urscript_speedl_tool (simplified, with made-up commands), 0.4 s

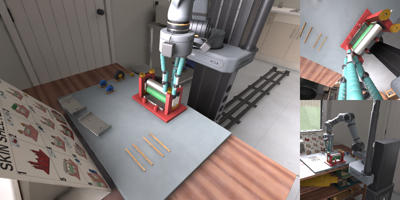R 85 318 500, 0 100 1, -52 0 85, 24. Base. Camera 467, 2 60 80, 100 -3 0

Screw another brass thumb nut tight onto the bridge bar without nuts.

speedl(in_tool([0.000, 0.000, 0.000, 0.02, -0.01, 2.07]), a=5)
rq_move(229)
set_base([0.000, 0.000, 0.000])
